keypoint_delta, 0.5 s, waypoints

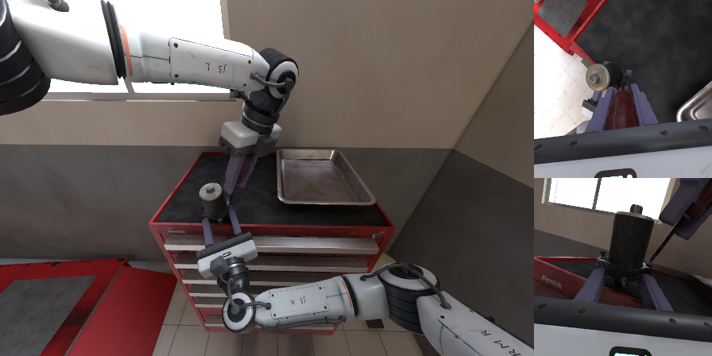R -143 355 376, -37 -18 91, 93 -12 35, 55. L -79 261 361, -36 93 9, 61 15 78, 32. Camera 389, 0 56 83, 100 0 0

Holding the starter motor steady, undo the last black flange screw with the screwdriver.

R500501500509500503490502496 L503500500487501457511501544
